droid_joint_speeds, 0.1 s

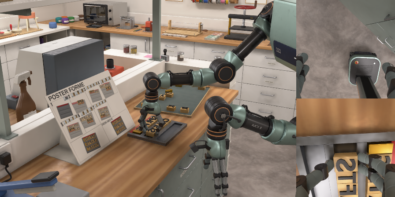R joints 38 0 52 -1 -90 39, 608 -236 33, -1 -1 -100, 78 -62 0, 40, tips 0 -29 146, 12 29 147, -12 29 147. L joints 17 8 97 8 -114 91, 497 282 107, 0 0 -100, 0 -100 0, 126, tips 0 75 145, 12 -74 147, -12 -74 147. Torso joints 846. Base. Camera 865 1232 760, -15 -92 -36, -99 16 0

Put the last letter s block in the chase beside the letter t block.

[0.00, 0.01, 0.06, 0.01, -0.06, -0.01, 0.64, 0.000, 0.000, 0.000, 0.000, 0.000, 0.000, 0.000, 0.000, 0.000, 0.00, 0.00, 0.00, 0.00, 0.00, 0.00, 0.00, 0.000, 0.000, 0.000, 0.000, 0.000, 0.000, 0.000, 0.000, 0.000, 0.000, 0.000, 0.000, 0.00]
